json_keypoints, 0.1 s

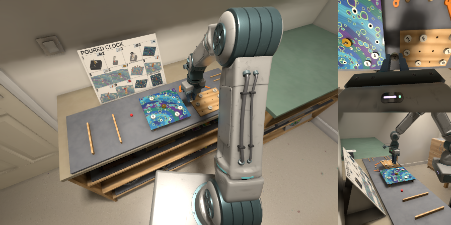R 547 79 88, -1 -1 -100, 53 -85 0, 22. Base. Camera -3 155 697, 59 4 -80, 7 -100 0
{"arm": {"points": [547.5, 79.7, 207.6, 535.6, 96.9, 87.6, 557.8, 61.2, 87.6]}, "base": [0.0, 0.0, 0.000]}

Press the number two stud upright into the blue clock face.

{"arm": {"points": [567.4, 125.0, 211.4, 557.5, 139.5, 91.4, 575.7, 109.2, 91.4]}}
